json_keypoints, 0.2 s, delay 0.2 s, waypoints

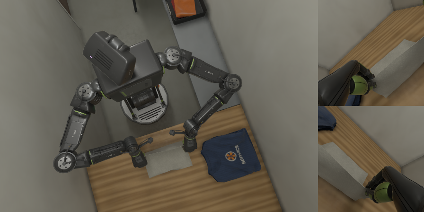R 455 -142 150, 3 -3 -100, 100 -4 3, 0, tips 16 38 125, 22 50 126, 5 45 124, -13 47 122, -28 49 109. L 489 123 143, 2 -4 -100, -96 29 -3, 0, tips 17 -43 125, 24 -53 126, 6 -47 126, -13 -47 122, -28 -49 109. Base. Camera 323 18 1218, -11 5 -99, 41 91 0
{"right": {"points": [450.9, -138.4, 270.1, 444.6, -142.1, 149.9, 464.6, -142.9, 150.6], "thumb": [16.0, 38.4, 125.1], "index": [21.8, 50.5, 125.7], "middle": [5.1, 45.3, 124.2], "ring": [-12.6, 47.0, 121.9], "little": [-27.9, 49.0, 109.0]}, "left": {"points": [486.8, 127.9, 263.2, 479.5, 125.9, 143.0, 498.6, 120.2, 143.6], "thumb": [16.6, -42.5, 125.0], "index": [23.8, -53.2, 126.2], "middle": [6.3, -47.2, 126.0], "ring": [-12.7, -46.7, 121.6], "little": [-27.5, -48.7, 109.1]}, "base": [0.0, 0.0, 0.000]}

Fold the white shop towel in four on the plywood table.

{"right": {"points": [487.2, -142.0, 263.5, 471.8, -145.7, 144.1, 492.3, -146.5, 143.3], "thumb": [20.3, 75.6, 105.5], "index": [18.0, 28.3, 114.3], "middle": [4.7, 37.6, 119.6], "ring": [-12.6, 46.9, 121.9]}, "left": {"points": [523.2, 122.2, 257.9, 507.6, 122.9, 138.5, 526.8, 117.2, 137.6], "thumb": [19.5, -79.3, 105.4], "index": [18.7, -32.5, 116.2], "middle": [4.8, -36.6, 119.9], "ring": [-12.7, -46.7, 121.7], "little": [-27.6, -49.3, 109.0]}, "base": [0.3, -0.5, -0.001]}
